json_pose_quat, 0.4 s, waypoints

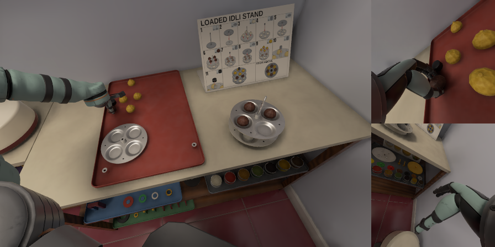R 303 -408 72, -7 6 -100, 100 -2 -7, 81, tips 13 -10 103, 18 89 104, 3 90 105. L 485 558 19, 4 5 -100, -51 -86 -6, 29, tips 13 -18 104, 20 -59 106, 6 -59 105. Base. Head 22 41. Camera 177 31 507, 54 28 -79, 36 -93 -8
{"right": {"position": [0.303, -0.408, 0.072], "rotation": [0.047, -0.713, -0.699, 0.001], "gripper": 0.081, "thumb": [0.013, -0.010, 0.103], "index": [0.018, 0.089, 0.104], "middle": [0.003, 0.090, 0.105]}, "left": {"position": [0.485, 0.558, 0.019], "rotation": [0.027, -0.964, 0.264, -0.013], "gripper": 0.029, "thumb": [0.013, -0.018, 0.104], "index": [0.020, -0.059, 0.106], "middle": [0.006, -0.059, 0.105]}, "base": [0.000, 0.000, 0.000], "head": [0.381, 0.720]}

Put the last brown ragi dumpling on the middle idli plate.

{"right": {"position": [0.303, -0.408, 0.073]}, "left": {"position": [0.498, 0.525, 0.064], "rotation": [0.029, -0.947, 0.321, -0.018], "gripper": 0.013, "thumb": [0.013, -0.025, 0.103], "index": [0.020, -0.055, 0.105], "middle": [0.005, -0.057, 0.104]}}
